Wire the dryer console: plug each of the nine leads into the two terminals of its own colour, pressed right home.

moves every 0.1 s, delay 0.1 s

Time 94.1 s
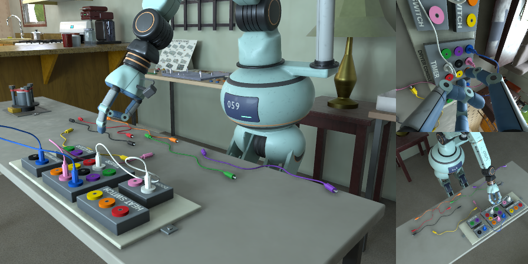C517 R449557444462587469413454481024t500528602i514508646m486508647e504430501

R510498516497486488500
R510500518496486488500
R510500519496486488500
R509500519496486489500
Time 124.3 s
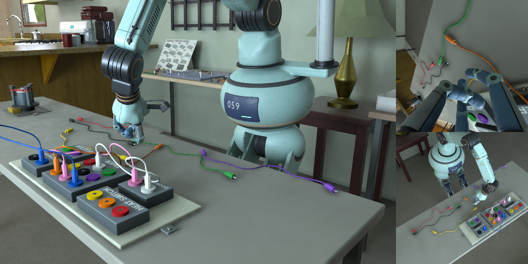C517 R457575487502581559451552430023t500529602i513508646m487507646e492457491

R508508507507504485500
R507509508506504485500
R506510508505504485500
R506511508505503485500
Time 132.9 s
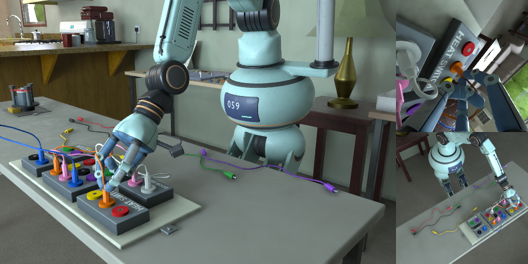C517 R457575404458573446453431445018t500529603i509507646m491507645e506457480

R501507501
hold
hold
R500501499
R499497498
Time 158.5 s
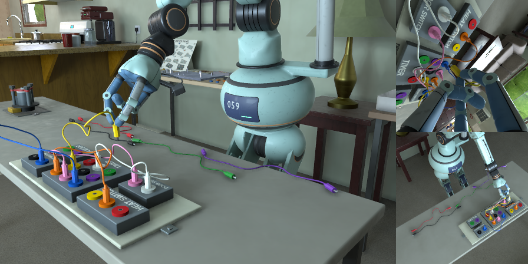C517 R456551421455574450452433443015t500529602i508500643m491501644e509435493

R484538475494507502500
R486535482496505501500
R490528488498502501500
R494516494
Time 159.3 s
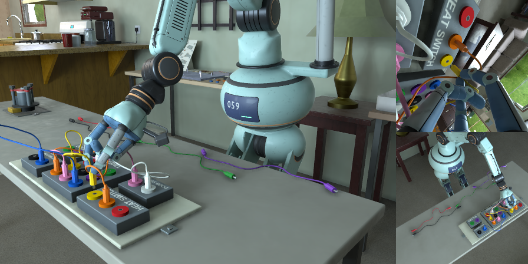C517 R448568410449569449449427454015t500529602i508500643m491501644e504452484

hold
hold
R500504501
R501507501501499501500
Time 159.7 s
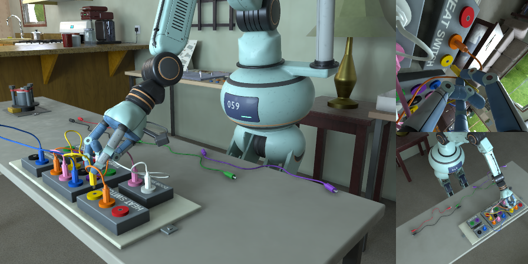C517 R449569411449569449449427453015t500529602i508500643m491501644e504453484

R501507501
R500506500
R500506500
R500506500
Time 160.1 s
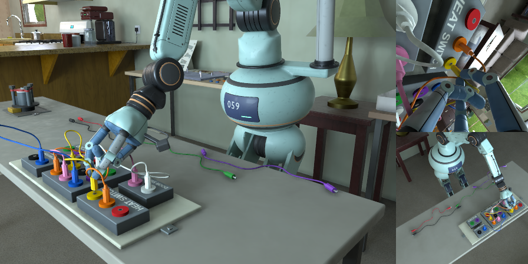C517 R449572411448569449450427453015t500529602i508500643m491501644e504455483

R501506501
R501506501
hold
hold
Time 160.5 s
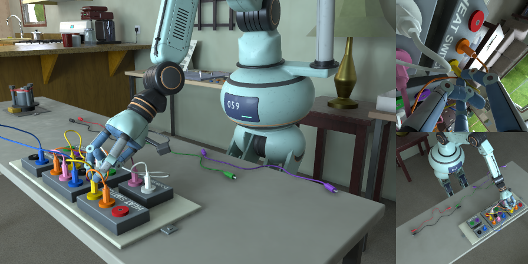C517 R449573411448569449450427453015t500529602i508502644m491503644e504456482

hold
hold
R499504500
R499506501
R500507501
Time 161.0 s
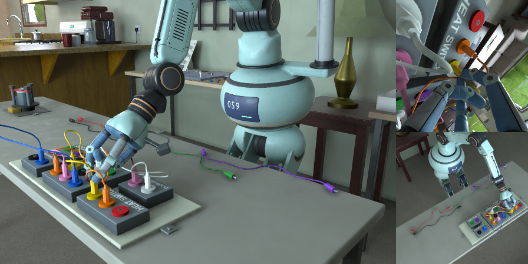C517 R449574411448569449450427453015t500529602i508502644m491503644e503456482

R501507501
R501507501
R501508501
hold
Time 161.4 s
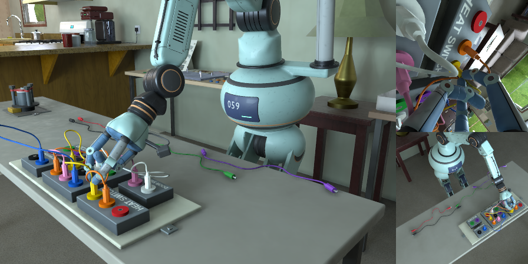C517 R449575411448568448450427453016t500529602i509504644m492505644e503457482

R500507501
Rt500499500
Rt500499499i487494493
R500506500
R499501499
R498497499t500500501
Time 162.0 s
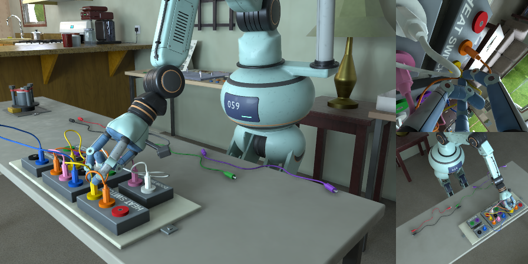C517 R449575411448569449450427453016t500528601i509505644m492505644e503457482

R499497499
hold
hold
R499499500
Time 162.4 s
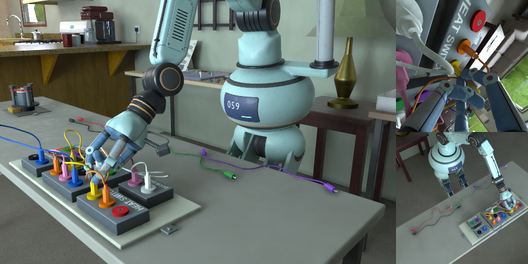C517 R449574411449569449450428453014t500528602i508501644m491502644e503456482

Ri505503499m494504499
Rt500500499i509506499m491506499
Rm491506499
Ri509506501m493505501
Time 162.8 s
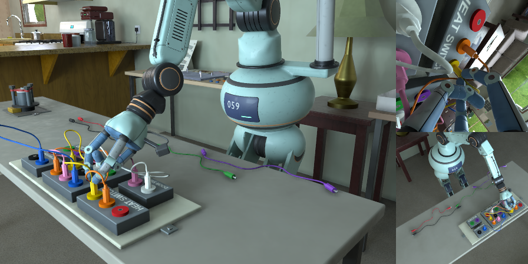C517 R448573411448569449450427453024t500528601i515505643m485506642e503456482

Ri501503503m499502503
Ri498501503m503500503
Rt500500501i496500503m504499503
Ri496499501
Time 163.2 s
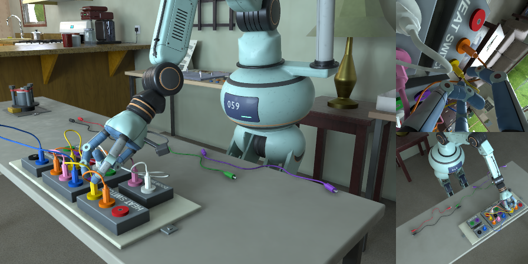C517 R448573411448569449450427453027t500528601i516508646m484508645e503456482

Rm502500501
hold
hold
R509489509
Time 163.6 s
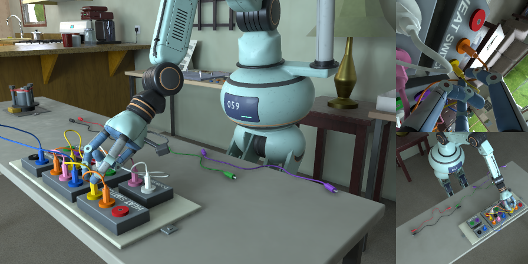C517 R448573411448569449450427453023t500528602i513507646m487508647e503456482

R518477519501499500500
R522471528503497500500
R522471534505495500500
R520476540508492500500
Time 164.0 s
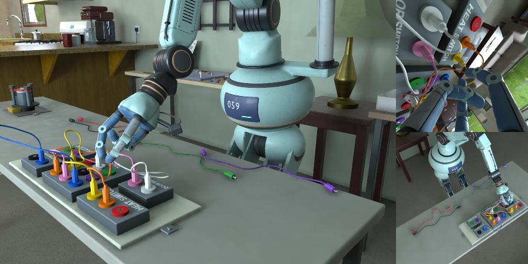C517 R457562422450570449452429448023t500528602i513507646m487508647e508441489

R518481546510489500500
R514488549511488500500
R511493552512487500500
R507497553513488500500
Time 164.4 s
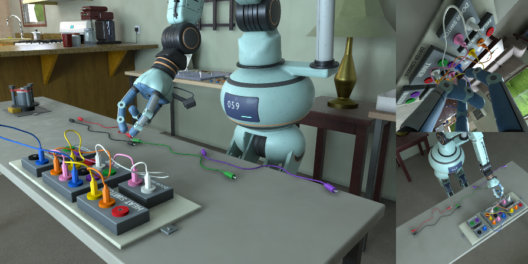C517 R464556443459578453464438430023t500528602i513507646m487508647e509427501

R502500553513488500500
R495502553513488500500
R489503552514489500500
R483505549514489500500
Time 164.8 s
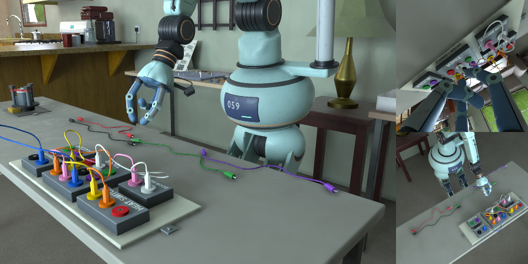C517 R463557466466586462477453415023t500528602i513507646m487508647e506422511

R478505548514489501500
R473506546514490501500
R471507543514490501500
R469507542515490501500
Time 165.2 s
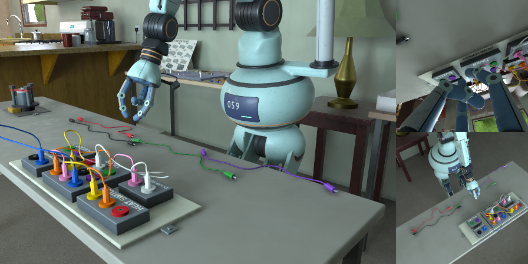C517 R453560486470592475493471404023t500528602i513507646m487508647e500422519

R467506542516491502500
R467505540515491502500
R468506539515491502500
R468505539515492502500
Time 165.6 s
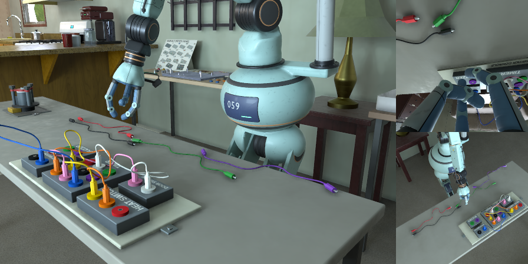C517 R440563505470595492507493400023t500528602i513507646m487508647e493425523

R468505539515492502500
R468505539515492502500
R468506539516492502500
R469506538516492502500
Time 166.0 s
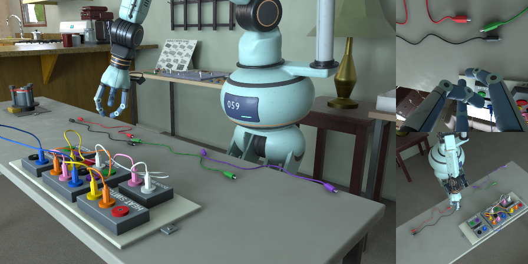C517 R426566523468594509520516403023t500528602i513507646m487508647e486430527

R469506538516492503500
R469506538515492503500
R469507538515492502500
R469507538516492502500
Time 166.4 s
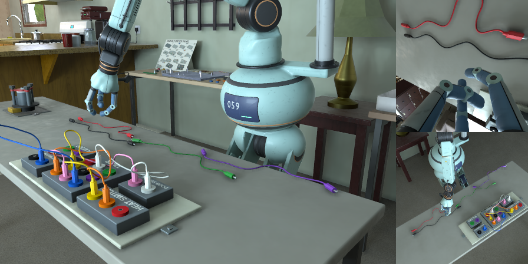C517 R413569541464589526531538413023t500528602i513507646m487508647e478437531

R470507537516492503500
R471507537516492503500
R470508538516492503500
R470510538516493503500
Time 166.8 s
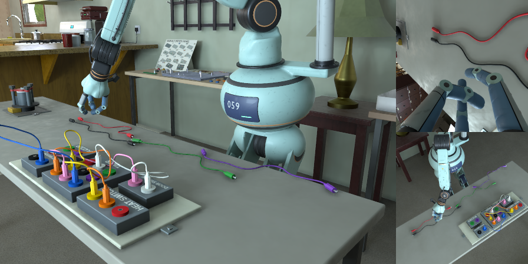C517 R400572559457580542539558428023t500528602i513507646m487508647e471447536

R471511537516493503500
R472514535514492503500
R473517532513493503500
R478518524510495502500
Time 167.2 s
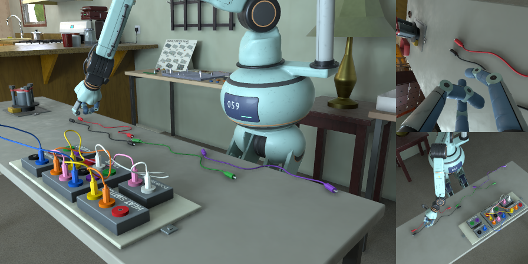C517 R388577575449568553543573447023t500528602i513507646m487508647e464460541

R485517516507497501500
R492511507
hold
hold
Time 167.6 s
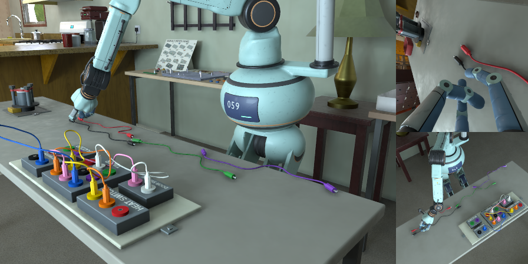C517 R383582580448564556544577453023t500528602i513507646m487508647e461467543

hold
R496502505500498500500
R491504511500497500500
R490505514500497500500
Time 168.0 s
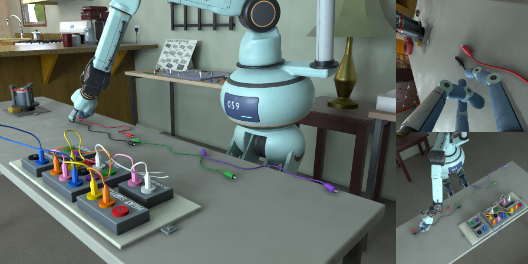C517 R381583582446564555545577454023t500528602i513507646m487508647e461468545

R490505513500497500500
R490506512500498500500
R489508511
R493509506
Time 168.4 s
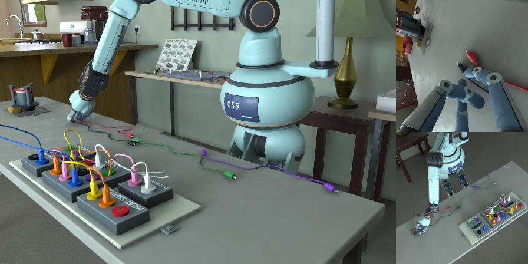C517 R377586588445564553546577455023t500528602i513507646m487508647e459473549

R497507503
R500506500
R501505499
R500503499
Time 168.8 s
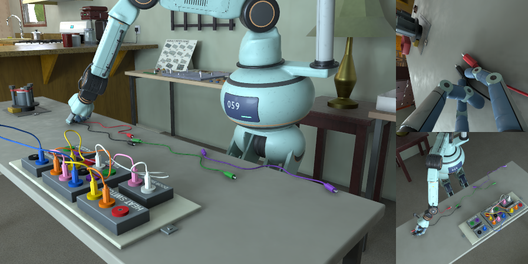C517 R376588588445564553546577455022t500528602i513506646m487506646e459475550

Ri500502501m499503501
R500502500i500504501m499505501
Ri500506502m498506502
Ri491499499m510498498
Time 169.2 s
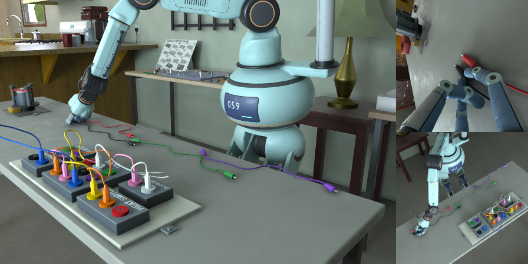C517 R376588588445564553546577455022t500528602i513506646m487506646e459476550

Ri481493489m519492489
Rt500500499i482493489m518492489
Ri486496492m514496492
Rt500500501i487500494m513499494
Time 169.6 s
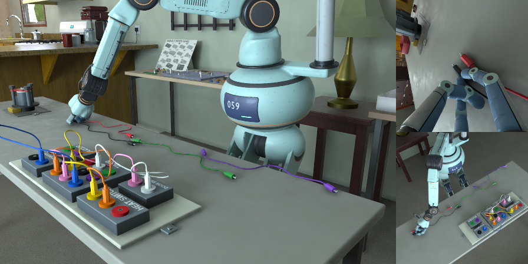C517 R376589588445564553546577455015t500528601i509501644m492501644e459476550

Rm512500494
Ri487501494
hold
hold
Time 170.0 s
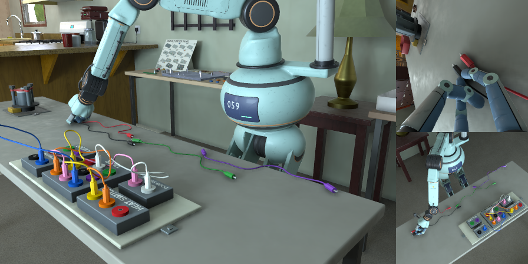C517 R376589588445564553546577455015t500528603i509502644m491502644e459476550

hold
hold
hold
R501484497496500501500
R501468494491500503500
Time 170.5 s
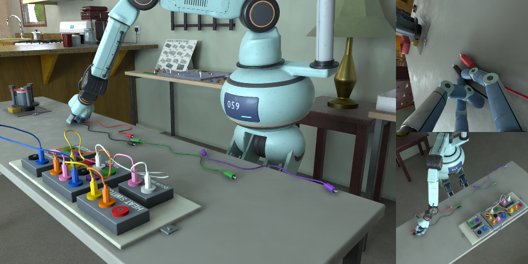C517 R376586588444565552546576454015t500528603i509502644m491503644e459473550

R502459492487501504500
R503460489484502503500
R503461484482502502500
R504463480481502502500
